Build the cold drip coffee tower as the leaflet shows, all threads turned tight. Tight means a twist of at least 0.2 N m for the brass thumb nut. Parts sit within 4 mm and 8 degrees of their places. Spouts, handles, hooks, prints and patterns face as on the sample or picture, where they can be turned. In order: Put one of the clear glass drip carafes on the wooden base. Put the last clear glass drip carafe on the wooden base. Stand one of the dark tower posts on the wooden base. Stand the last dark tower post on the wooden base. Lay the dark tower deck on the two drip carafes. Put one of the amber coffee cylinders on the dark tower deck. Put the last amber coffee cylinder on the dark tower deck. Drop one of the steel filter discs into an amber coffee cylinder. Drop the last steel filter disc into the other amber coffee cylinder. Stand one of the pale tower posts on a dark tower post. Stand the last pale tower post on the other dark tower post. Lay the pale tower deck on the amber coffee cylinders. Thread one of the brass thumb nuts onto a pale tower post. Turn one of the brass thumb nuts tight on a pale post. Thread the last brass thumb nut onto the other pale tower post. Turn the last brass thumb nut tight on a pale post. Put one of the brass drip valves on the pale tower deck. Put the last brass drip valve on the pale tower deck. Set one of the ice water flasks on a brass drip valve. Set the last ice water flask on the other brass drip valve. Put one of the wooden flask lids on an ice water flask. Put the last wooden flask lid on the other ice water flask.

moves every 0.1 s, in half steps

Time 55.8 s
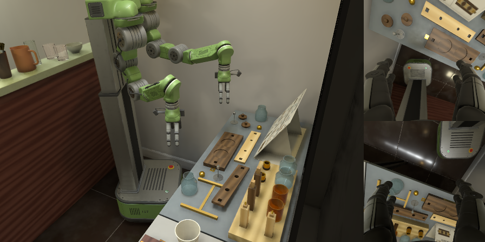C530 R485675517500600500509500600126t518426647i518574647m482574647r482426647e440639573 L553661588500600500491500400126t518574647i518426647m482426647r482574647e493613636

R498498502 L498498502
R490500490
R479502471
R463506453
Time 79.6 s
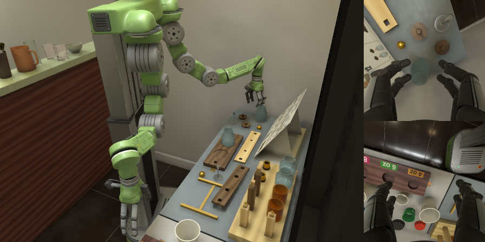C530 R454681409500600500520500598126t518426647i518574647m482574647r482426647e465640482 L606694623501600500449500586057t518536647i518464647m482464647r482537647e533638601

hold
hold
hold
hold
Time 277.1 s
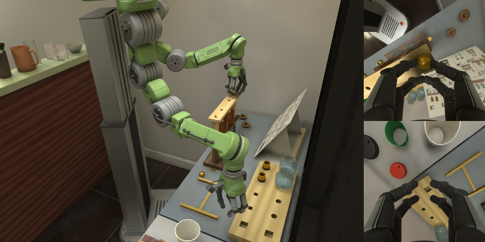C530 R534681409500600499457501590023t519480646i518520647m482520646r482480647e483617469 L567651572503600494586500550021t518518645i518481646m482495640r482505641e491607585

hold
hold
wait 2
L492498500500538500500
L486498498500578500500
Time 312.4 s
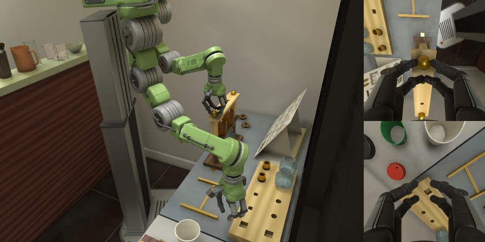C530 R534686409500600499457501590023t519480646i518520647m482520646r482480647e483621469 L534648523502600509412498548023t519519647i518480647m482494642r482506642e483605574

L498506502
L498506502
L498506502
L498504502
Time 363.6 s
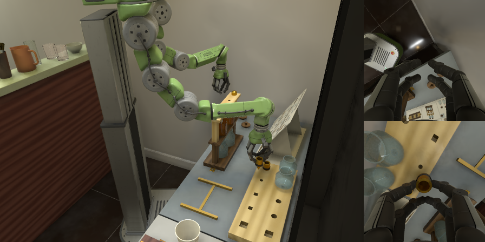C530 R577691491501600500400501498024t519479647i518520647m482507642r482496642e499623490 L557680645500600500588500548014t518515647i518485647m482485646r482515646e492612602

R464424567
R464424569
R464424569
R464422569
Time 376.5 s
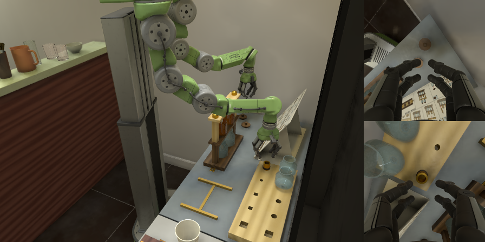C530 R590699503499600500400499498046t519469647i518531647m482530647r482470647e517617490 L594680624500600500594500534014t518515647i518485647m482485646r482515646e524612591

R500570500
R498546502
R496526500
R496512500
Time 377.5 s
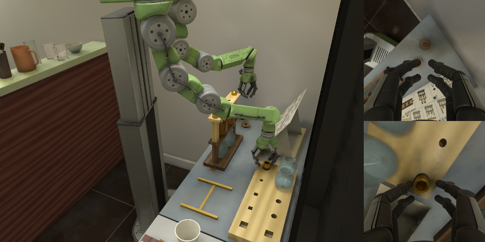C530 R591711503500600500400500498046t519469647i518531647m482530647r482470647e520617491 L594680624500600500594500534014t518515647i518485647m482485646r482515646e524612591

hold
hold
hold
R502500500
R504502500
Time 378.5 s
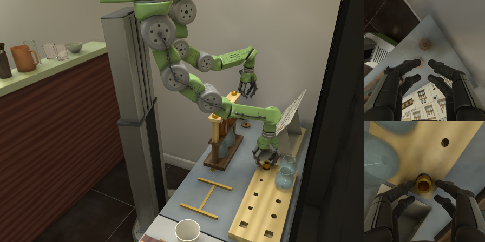C530 R592711503500600500400500498039t519473647i518528647m482528647r482472647e522617491 L594680624500600500594500534014t518515647i518485647m482485646r482515646e524612591

Rt500513500i500488500m500488500r500512500
Ri500487500m500488500r500512500
Rt500504498i500495498m500497499r500504499
Rt500510495i500486494m500491495r500509495
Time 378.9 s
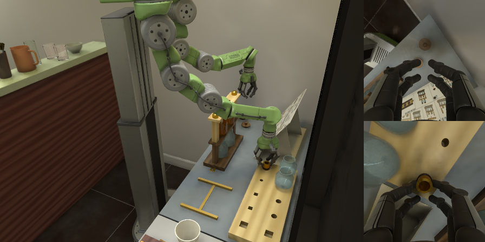C530 R592711503500600500400500498026t519479647i518522647m482517646r482484646e522617491 L594680624500600500594500534014t518515647i518485647m482485646r482515646e524612591

Rt500516493i500478490m500484492r500516492
Rt500517493m500485493r500515493
Rt500518493i500476490m500488495r500512495
Rm500493497r500507497
hold
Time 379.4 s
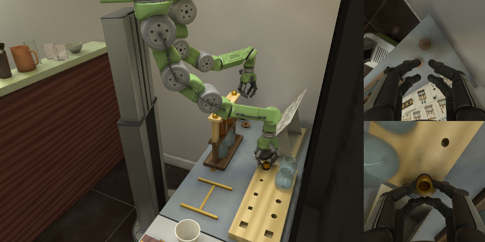C530 R592711503500600500400500498024t519480646i518521646m482506641r482494641e522617491 L594680624500600500594500534014t518515647i518485647m482485646r482515646e524612591

hold
R498472500 L486490518500498500500
R498444500 L471482537500496500500
R496418502 L455474555500492500500
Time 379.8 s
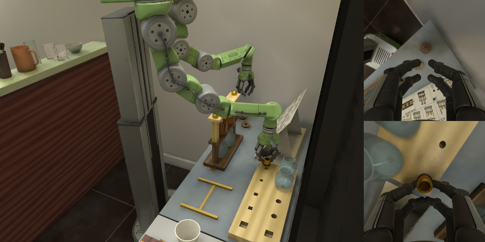C530 R592704503500600500400500498024t519481646i518521646m482506641r482494641e519617490 L590678629500600500593500536014t518515647i518485647m482485646r482515646e523612592

R492400506 L438470564500490500500
R486394518 L430464568500490500500
R479402531 L426464562500490500500
R471412547 L421464556502490500500
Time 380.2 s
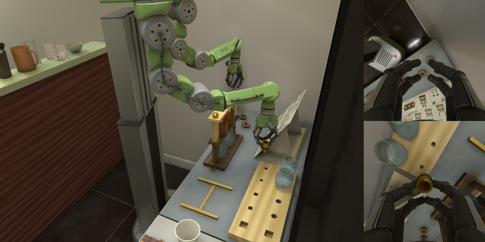C530 R588682508501600500400501498024t519481646i518521646m482506641r482494641e513615491 L575671644501600500590499543014t518515647i518485647m482485646r482515646e517610594

R462422561 L417464550502490502500
R456426569 L413464542500488502500
R456430571 L409464534500488502500
R454430573 L405464526500490502500
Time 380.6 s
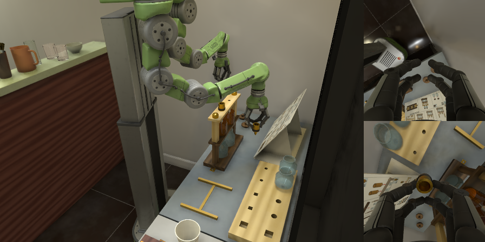C530 R579667523501600500400501498024t519481646i518521646m482506641r482494641e508613494 L556663653501600500586499550014t518515647i518485647m482485646r482515646e510608592

R454430571 L405466520500490502500
R456430571 L418470512500492502500
R456430573 L434476506500494502500
R454432573 L454484501500496502500
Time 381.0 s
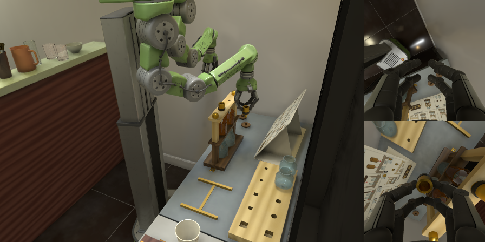C530 R570652539501600500400501498024t519481646i518521646m482506641r482494641e506608499 L540658655501600500583499555014t518515647i518485647m482485646r482515646e504605588

R454432571 L472492499500496502500
R456432573 L486496498
R456436573
R456446569
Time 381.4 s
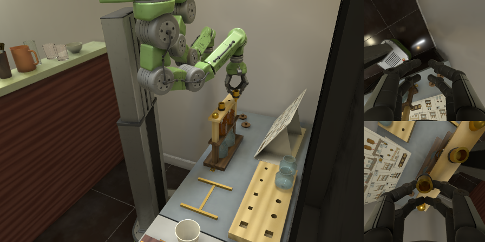C530 R561638555501600500400501498024t519481646i518521646m482506641r482494641e506600506 L538657655500600500583500556014t518515647i518485647m482485646r482515646e504605587

R458460561
R471482543
R483504524
R492516508 L498498498
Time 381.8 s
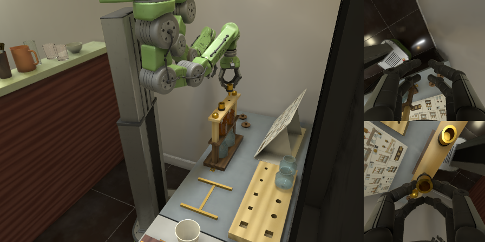C530 R556635564500600500400500498024t519481646i518521646m482506641r482494641e505598510 L538657655500600500583500556014t518515647i518485647m482485646r482515646e504605587

R496520500
R498512498
hold
hold
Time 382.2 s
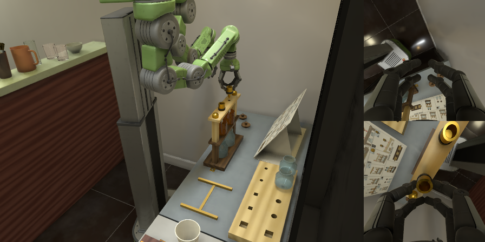C530 R555638564500600500400500498024t519481646i518521646m482506641r482494641e505600510 L538657655500600500583500556014t518515647i518485647m482485646r482515646e504605587

hold
R498502498
R498508496
R498510496
R498510496
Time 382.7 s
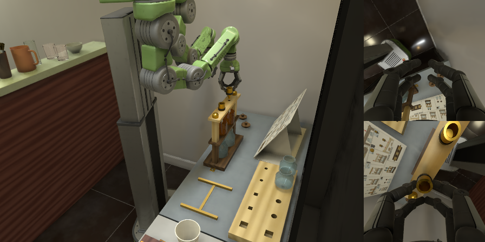C530 R555640563500600500400500498024t519481646i518521646m482506641r482494641e505601510 L538657655500600500583500556014t518515647i518485647m482485646r482515646e504605587

R498508498
R498508498
R498508498
R498510498
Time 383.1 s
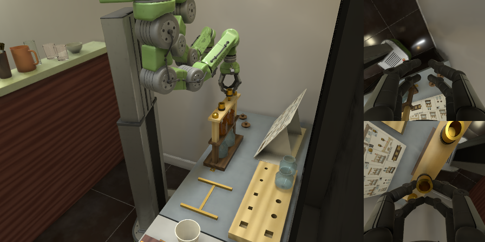C530 R556642563500600500400500498024t519481646i518521646m482506641r482494641e505603510 L538657655500600500583500556014t518515647i518485647m482485646r482515646e504605587

R498510498
R498508498
R496508498
R498510498
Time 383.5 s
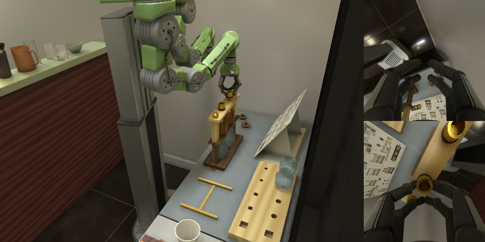C530 R556644563500600500400500498024t519481646i518521646m482506641r482494641e505604510 L538657655500600500583500556014t518515647i518485647m482485646r482515646e504605587

R498510498
R498510498
R496508500
R496508500
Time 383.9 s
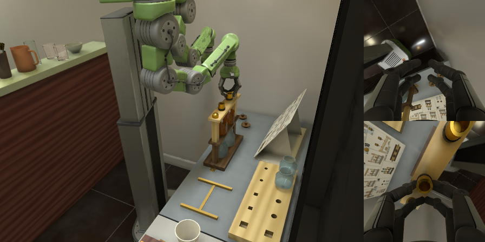C530 R556647563500600500400500498024t519481646i518521646m482506641r482494641e504606509 L538657655500600500583500556014t518515647i518485647m482485646r482515646e504605587

R498508498
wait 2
Rt500516494m500493498
Rt500508498i500488497m500497499r500503499
Rt500499500i500500501m500500499r500500501
Ri500501500m500501500r500499500
R498500498t500499500i500502500m500502500r500498500
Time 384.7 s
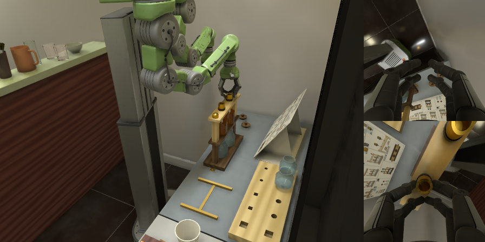C530 R556648563500600500400500498027t519479647i518522647m482507641r482493642e504606509 L538657655500600500583500556014t518515647i518485647m482485646r482515646e504605587

Rt500499499i500502499m500502500r500498499
R498498498t500497500i500503500m500503500r500497500
Rt500494500i500505500m500512503r500488503
Rt500496500i500504500m500514504r500486504
Ri500501500m500513504r500487504
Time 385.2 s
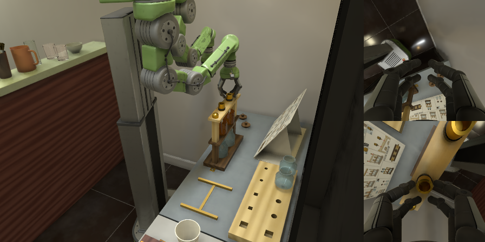C530 R556648563500600500400500498038t519473647i518527647m482517644r482483644e504606509 L538657655500600500583500556014t518515647i518485647m482485646r482515646e504605587

Rt500501500i500499500
R498484498t500495500i500504500m500510501r500490501
R498462498t500489500i500510500m500513501r500486501
R498452496t500488500i500511500m500513501r500486501
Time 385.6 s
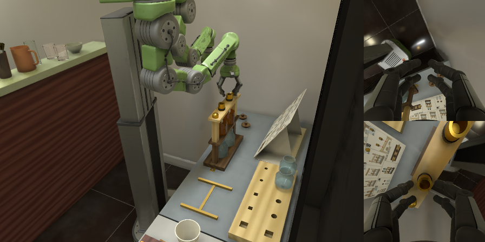C530 R556644563500600500400500498046t519469647i518530647m482529646r482471646e505604510 L538657655500600500583500556014t518515647i518485647m482485646r482515646e504605587

R500456492500502500500i500508500
R511470474500510500500t500497500m500505500
R521490451500520500500
R530508431500526500500
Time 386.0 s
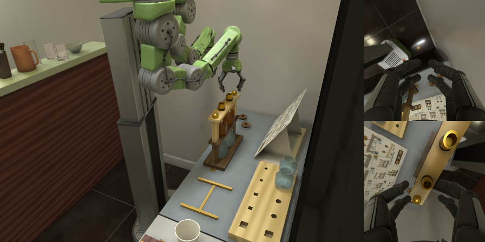C530 R558638558500600500400500506061t519461647i518538647m482538647r482462647e505601507 L538657655500600500583500556014t518515647i518485647m482485646r482515646e504605587

R538520417500532500500
R540530411500534500500
R540538411498534500500
R538544413498534500500
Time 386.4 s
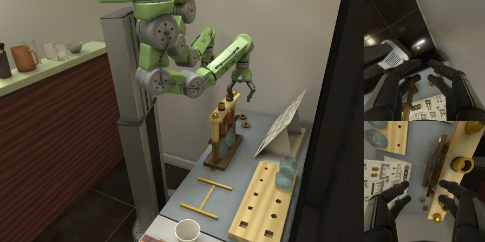C530 R567644539500600500405500530061t519461647i518538647m482539647r482462647e505606500 L538657655500600500583500556014t518515647i518485647m482485646r482515646e504605587

R538548415498534500500
R538548417498532498500
R538548417500532498500
R536548415500532498500
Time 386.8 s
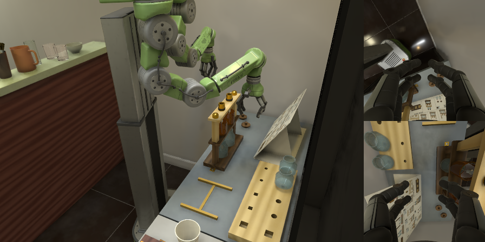C530 R576655521500600500415500553061t519461647i518538647m482539647r482462647e507612494 L538657655500600500583500556014t518515647i518485647m482485646r482515646e504605587

R536548415498534498500
R538546415498534500500
R538546415500532500500
R538548415500532498500
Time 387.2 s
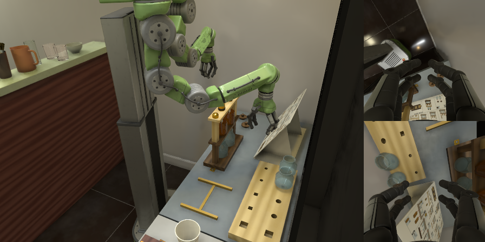C530 R584664505499600500429500570061t519461647i518538647m482539647r482462647e510616489 L538657655500600500583500556014t518515647i518485647m482485646r482515646e504605587

R536548417498532498500
R536546417498532498500
R538546415500532498500
R538546415500534498500
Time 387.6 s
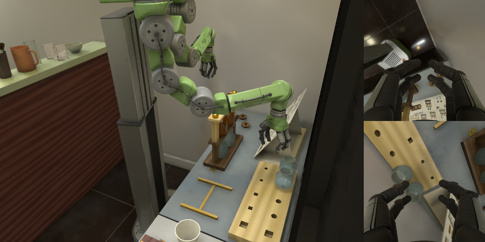C530 R592675487499600500448500585061t519461647i518538647m482539647r482462647e516617484 L538657655500600500583500556014t518515647i518485647m482485646r482515646e504605587

R538548417498532498500
R534546429498528498500
R525542445498522498500
R515544466498514498500
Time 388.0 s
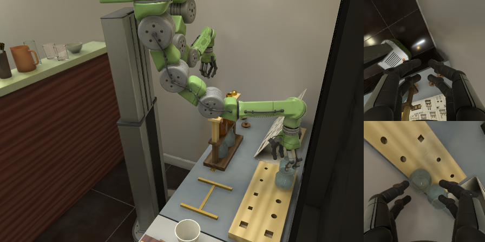C530 R601687469499600500470500595061t519461647i518538647m482539647r482462647e525615478 L538657655500600500583500556014t518515647i518485647m482485646r482515646e504605587

R504550488
R498546498
R496532500
R498516500
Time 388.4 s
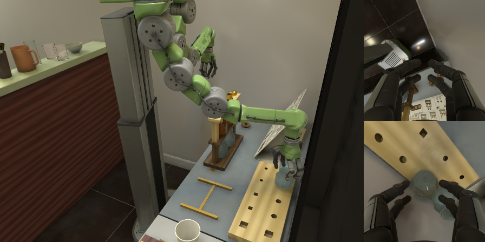C530 R601696467500600499472500596061t519461647i518538647m482539647r482462647e527615477 L538657655500600500583500556014t518515647i518485647m482485646r482515646e504605587

hold
hold
Rt500501500i500499500m500499500r500501500
Rt500505500i500495500m500495500r500505500
hold
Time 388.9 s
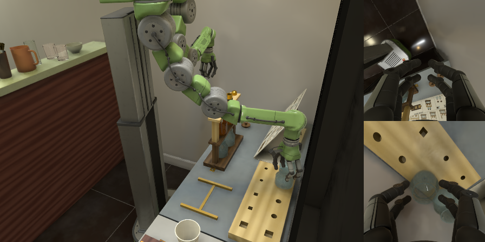C530 R601697467500600499472501596058t519463647i518537647m482538647r482463647e527615477 L538657655500600500583500556014t518515647i518485647m482485646r482515646e504605587

Rt500505500i500495500m500495500r500505500
Rt500505500i500495500m500495500r500505500
Rt500505500i500495500m500495500r500506500
Rt500505500i500495500m500495500r500506500
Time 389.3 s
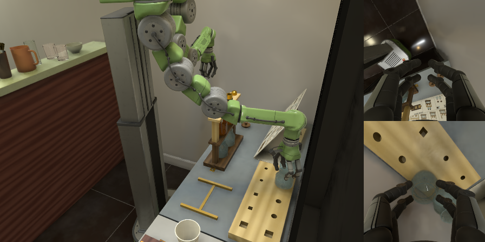C530 R601697468500600499472501596046t519469647i518531647m482532647r482469647e527615477 L538657655500600500583500556014t518515647i518485647m482485646r482515646e504605587

Rt500505500i500495500m500495500r500506500
Rt500505500i500494500m500495500r500506500
Rt500505500i500494500m500495500r500501500
Rt500501500i500499500m500499500r500502499
Rt500508497i500488496m500487496r500514495
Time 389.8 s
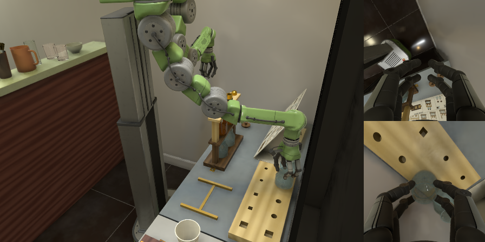C530 R602697468500600499472501596036t519474647i518526647m482528647r482473647e527615477 L538657655500600500583500556014t518515647i518485647m482485646r482515646e504605587

Rt500514495i500479493m500478493r500524492
Rt500515495i500478492m500478492
R498498500t500513496m500479493
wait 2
R498474500
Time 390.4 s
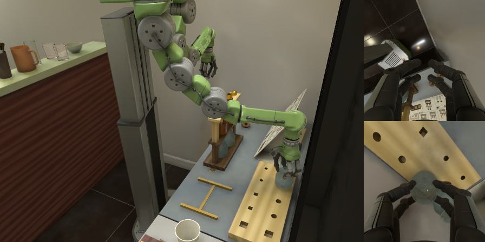C530 R601697468500600499472501596031t519477646i518524646m482526646r482475646e527615477 L538657655500600500583500556014t518515647i518485647m482485646r482515646e504605587

R498446502
R498420508t499515495i500477492m500477492r500525492
R491406520t499517494i500474490m500474490r500527490
R489402538500498500500t499519493i500471488m500471489r500530488
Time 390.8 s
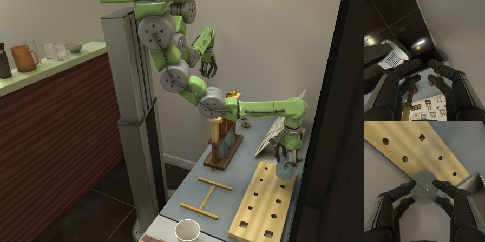C530 R601682470501600499472501596031t519477646i518524646m482526646r482475646e524615479 L538657655500600500583500556014t518515647i518485647m482485646r482515646e504605587

R485410556m500471488
R480420570500496502500
R478430579
R478436585502496500500
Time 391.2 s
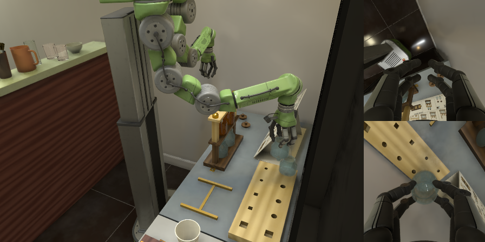C530 R598667481501600499470501595031t519477646i518524646m482525646r482475646e520614484 L538657655500600500583500556014t518515647i518485647m482485646r482515646e504605587

R478438587502496500500
R476438585500496502500
R476438585500496502500
R476438585500496500500
